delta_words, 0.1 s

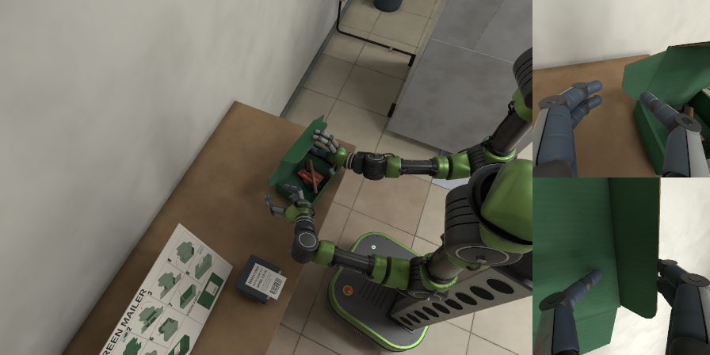R 144 1023 710, -85 -38 37, 31 -92 -24, 62, tips 0 -37 145, 12 43 147, -12 40 147. L 25 1063 520, -57 35 74, 79 0 61, 52, tips 0 35 146, 12 -34 146, -12 -35 147. Base. Camera 2043, -1 88 48, 100 1 0

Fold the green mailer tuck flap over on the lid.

R right 2 down 26 near 5 tipaway 4 ccw 1 tipleft 5 open 5t500495500i500497500m500503500 L right 0 open 1t500500500i500500500m500500500 B500500500
